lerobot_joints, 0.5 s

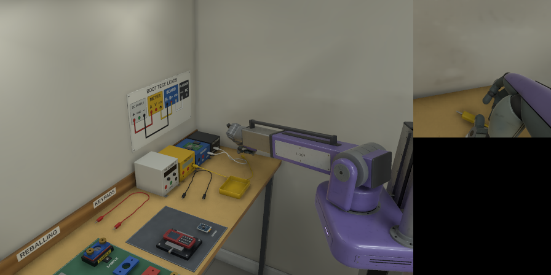R joints 52 79 169 -44 -70 123, 382 -641 39, 18 -38 -91, -90 -43 0, 7, tips 18 29 104, 18 67 105, 6 36 87, -9 31 78, -18 32 70. Torso joints 689. Base. Camera 442 953 845, 8 -91 -41, -100 -9 0
{"j1.pos": 52.3, "j2.pos": 79.0, "j3.pos": 168.8, "j4.pos": -44.3, "j5.pos": -70.1, "j6.pos": 123.1, "grip.pos": 8, "thumb_x.pos": 17.8, "thumb_y.pos": 29.2, "thumb_z.pos": 104.1, "index_x.pos": 17.8, "index_y.pos": 66.5, "index_z.pos": 104.8, "middle_x.pos": 6.2, "middle_y.pos": 36.1, "middle_z.pos": 86.8, "ring_x.pos": -8.7, "ring_y.pos": 31.2, "ring_z.pos": 78.3, "little_x.pos": -18.1, "little_y.pos": 32.0, "little_z.pos": 70.1, "t1.pos": 688.9, "forward.pos": 0.0, "left.pos": 0.0, "turn_left.pos": 0.0}

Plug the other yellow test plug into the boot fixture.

{"j1.pos": 52.6, "j2.pos": 75.8, "j3.pos": 194.0, "j4.pos": -45.2, "j5.pos": -67.7, "j6.pos": 125.2, "grip.pos": 8, "thumb_x.pos": 17.0, "thumb_y.pos": 28.7, "thumb_z.pos": 103.7, "index_x.pos": 17.9, "index_y.pos": 66.8, "index_z.pos": 104.6, "middle_x.pos": 6.1, "middle_y.pos": 36.3, "middle_z.pos": 87.1, "ring_x.pos": -8.9, "ring_y.pos": 30.8, "ring_z.pos": 77.6, "little_x.pos": -17.8, "little_y.pos": 32.0, "little_z.pos": 71.1, "t1.pos": 688.9, "forward.pos": 0.0, "left.pos": 0.0, "turn_left.pos": 0.0}
